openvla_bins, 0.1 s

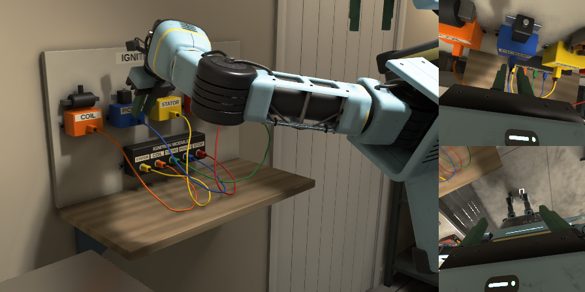R 365 -291 1172, 0 96 26, 81 -15 56, 110. L -187 -86 1170, -38 69 61, 72 -19 67, 22. Camera 1383, 0 -96 -26

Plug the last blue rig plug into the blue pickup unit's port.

128 128 128 128 128 128 255 136 120 118 128 128 128 140
